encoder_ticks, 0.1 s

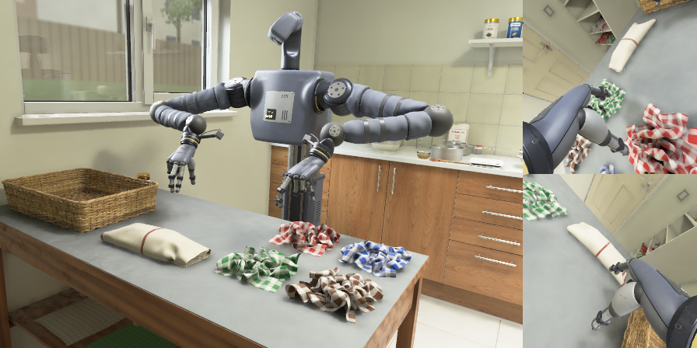R joints 62 55 -84 130 33 -70 67, 450 -153 142, 0 0 -100, 97 25 0, 96, tips 15 -12 123, 24 105 125, 7 107 125, -10 40 66, -21 39 60. L joints 28 80 -51 138 45 -51 40, 393 249 151, 1 0 -100, -90 43 -1, 96, tips 17 12 123, 24 -106 124, 6 -107 125, -10 -40 66, -22 -39 61. Torso joints 753. Base. Camera 1383 786 463, -81 -55 -21, -56 82 4
2752,2678,1098,3527,2428,1249,2805,96,15,-12,123,24,105,125,7,107,125,-10,40,66,-21,39,60,2370,2963,1472,3613,2557,1471,2499,96,17,12,123,24,-106,124,6,-107,125,-10,-40,66,-22,-39,61,753,0,0,2048

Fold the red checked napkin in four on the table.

2751,2679,1098,3531,2426,1247,2807,96,15,-12,123,24,106,125,7,107,125,-10,40,67,-21,39,60,2368,2967,1472,3617,2554,1473,2502,96,16,12,123,24,-106,124,7,-106,125,-10,-40,66,-21,-39,59,753,-3,0,2048
